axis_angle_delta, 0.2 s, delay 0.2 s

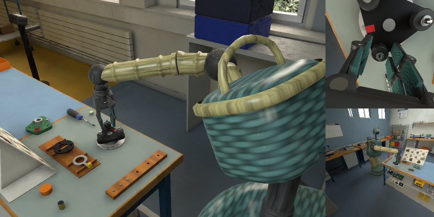R 859 -387 71, 0 0 -100, 53 85 0, 38. Base. Camera 6 331 805, 51 -68 -53, -81 -58 -3

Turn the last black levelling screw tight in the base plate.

position: 0.0 0.0 -0.1; rotation: 0.00 0.00 1.00 13.8
